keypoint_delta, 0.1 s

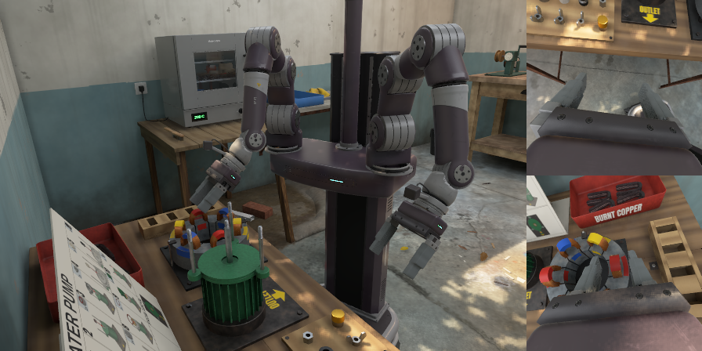R -189 411 921, -66 65 -38, -50 1 87, 49. L 255 456 690, -60 75 -27, -39 2 92, 94. Base. Camera 532, -2 35 94, 100 5 0

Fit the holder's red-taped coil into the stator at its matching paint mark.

R514460507499500501499499501 L500500500501500500501499500
